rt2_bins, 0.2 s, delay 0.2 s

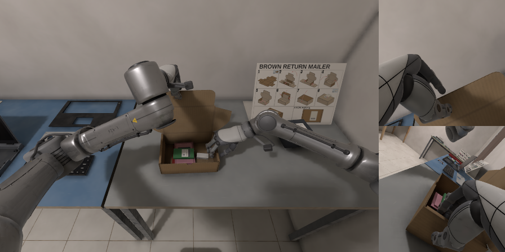R 530 -114 67, -1 26 -96, -5 96 26, 28, tips 15 28 134, 26 71 136, 7 72 135, -11 44 71. L 632 34 301, 34 -23 -91, -94 -4 -34, 11, tips 15 -31 134, 17 -70 136, 7 -47 80, -11 -44 71. Base. Head 0 47. Camera 136 -1 659, 68 0 -73, 0 -100 0

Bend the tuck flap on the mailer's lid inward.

0 128 128 128 128 128 128 222 128 130 128 128 125 128 128 125 128 128 128 128 128 128 127 128 128 128 253 128 126 128 128 131 128 128 128 128 128 128 128 128 128 128 128 128
